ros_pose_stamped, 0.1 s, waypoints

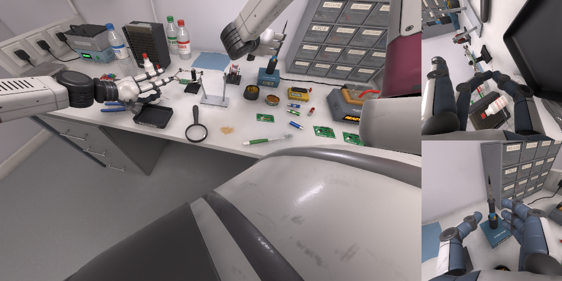R 600 -549 200, 25 -94 -25, -97 -26 1, 35, tips 0 -27 145, 23 26 147, 0 25 147, -23 25 146. L 694 -95 77, 21 -84 -50, 21 54 -81, 0, tips 0 9 144, 23 -88 141, 0 -5 146, -23 -88 141. Camera 190 -37 421, 49 -29 -82, -51 -86 0
right_pose: {position: {x: 0.5998, y: -0.5490, z: 0.2000}, orientation: {x: 0.628, y: -0.479, z: 0.485, w: 0.376}}
right_gripper: {position: 0.0348}
right_thumb: {thumb_x: 0.0000, thumb_y: -0.0273, thumb_z: 0.1452}
right_index: {index_x: 0.0230, index_y: 0.0258, index_z: 0.1471}
right_middle: {middle_x: 0.0000, middle_y: 0.0253, middle_z: 0.1467}
right_ring: {ring_x: -0.0230, ring_y: 0.0252, ring_z: 0.1464}
left_pose: {position: {x: 0.6939, y: -0.0946, z: 0.0773}, orientation: {x: 0.041, y: 0.866, z: -0.477, w: 0.143}}
left_gripper: {position: 0.0000}
left_thumb: {thumb_x: 0.0000, thumb_y: 0.0091, thumb_z: 0.1442}
left_index: {index_x: 0.0230, index_y: -0.0876, index_z: 0.1409}
left_middle: {middle_x: 0.0000, middle_y: -0.0047, middle_z: 0.1463}
left_ring: {ring_x: -0.0230, ring_y: -0.0876, ring_z: 0.1409}

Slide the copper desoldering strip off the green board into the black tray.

right_pose: {position: {x: 0.6001, y: -0.5496, z: 0.1994}, orientation: {x: 0.626, y: -0.479, z: 0.487, w: 0.376}}
right_gripper: {position: 0.0352}
right_thumb: {thumb_x: 0.0000, thumb_y: -0.0274, thumb_z: 0.1451}
right_index: {index_x: 0.0230, index_y: 0.0263, index_z: 0.1471}
right_middle: {middle_x: 0.0000, middle_y: 0.0254, middle_z: 0.1466}
right_ring: {ring_x: -0.0230, ring_y: 0.0256, ring_z: 0.1473}
left_pose: {position: {x: 0.6727, y: -0.0725, z: 0.0687}, orientation: {x: 0.082, y: 0.904, z: -0.398, w: 0.131}}
left_thumb: {thumb_x: 0.0000, thumb_y: 0.0028, thumb_z: 0.1414}
left_index: {index_x: 0.0230, index_y: -0.0882, index_z: 0.1400}
left_middle: {middle_x: 0.0000, middle_y: 0.0057, middle_z: 0.1413}
left_ring: {ring_x: -0.0230, ring_y: -0.0882, ring_z: 0.1400}
